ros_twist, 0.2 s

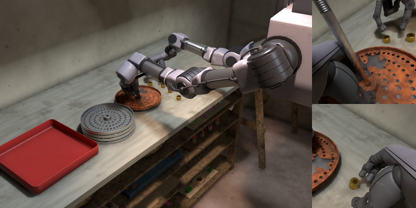R 715 -175 44, -6 31 -95, 97 24 2, 39, tips 15 19 124, 23 74 125, 5 73 125, -12 42 60, -27 39 55. L 690 3 35, -14 -26 -96, -81 58 -3, 26, tips 15 -23 124, 22 -63 125, 5 -66 125, -11 -40 65, -27 -38 59. Base. Camera -219 1122 866, 50 -69 -52, -82 -58 -1

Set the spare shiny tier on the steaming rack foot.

right_twist: {linear: {x: -0.131, y: -0.163, z: 0.015}, angular: {x: -0.03, y: -0.02, z: 0.30}}
right_gripper: {position: 0.058}
right_thumb: {thumb_x: 0.001, thumb_y: -0.035, thumb_z: -0.002}
right_index: {index_x: 0.003, index_y: 0.034, index_z: -0.001}
right_middle: {middle_x: 0.000, middle_y: 0.034, middle_z: -0.002}
right_ring: {ring_x: 0.000, ring_y: -0.002, ring_z: 0.010}
right_little: {little_x: 0.001, little_y: -0.003, little_z: 0.011}
left_twist: {linear: {x: 0.000, y: 0.000, z: 0.000}, angular: {x: 0.00, y: 0.00, z: 0.00}}
left_gripper: {position: 0.008}
left_thumb: {thumb_x: 0.003, thumb_y: -0.066, thumb_z: -0.027}
left_index: {index_x: 0.000, index_y: 0.031, index_z: -0.016}
left_middle: {middle_x: 0.000, middle_y: 0.033, middle_z: -0.017}
left_ring: {ring_x: 0.000, ring_y: 0.000, ring_z: -0.005}
left_little: {little_x: 0.000, little_y: 0.000, little_z: -0.005}
cmd_vel: {linear: {x: 0.000, y: 0.000}, angular: {z: 0.00}}
